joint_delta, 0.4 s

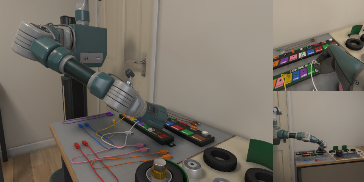R joints 84 28 -115 61 -15 50 141, 591 -1 51, -51 48 -72, 68 73 1, 0, tips 15 36 124, 16 56 126, 6 45 63, -10 43 56, -22 41 51. Torso joints 638. Base. Camera 980 -445 293, -72 66 -21, 67 74 3

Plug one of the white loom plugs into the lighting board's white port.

R490496502490500500492500t502511496i502490496m500500500r500500500l500500500 B500500500
